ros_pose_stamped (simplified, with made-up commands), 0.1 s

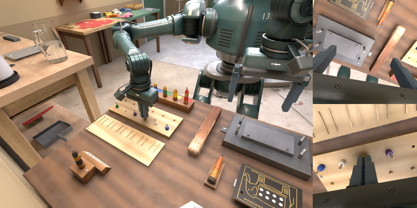R 453 -293 36, 0 0 -100, -22 -98 0, 3. L 479 42 200, 0 0 -100, 0 -100 0, 110. Base. Camera 870 -54 455, -72 -32 -61, -37 93 -5
right_pose: {position: {x: 0.4526, y: -0.2925, z: 0.0359}, orientation: {x: 0.994, y: -0.108, z: -0.001, w: 0.000}}
right_gripper: {position: 0.0031}
left_pose: {position: {x: 0.4787, y: 0.0424, z: 0.1998}, orientation: {x: 1.000, y: 0.000, z: 0.000, w: 0.000}}
left_gripper: {position: 0.1100}
base: {forward: 0.0000, left: 0.0000, turn_left: 0.000}

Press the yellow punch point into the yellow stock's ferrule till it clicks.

right_pose: {position: {x: 0.4525, y: -0.2925, z: 0.0394}, orientation: {x: 0.994, y: -0.108, z: -0.001, w: 0.000}}
right_gripper: {position: 0.0003}
left_pose: {position: {x: 0.4784, y: 0.0424, z: 0.1997}, orientation: {x: 1.000, y: 0.000, z: 0.000, w: 0.000}}
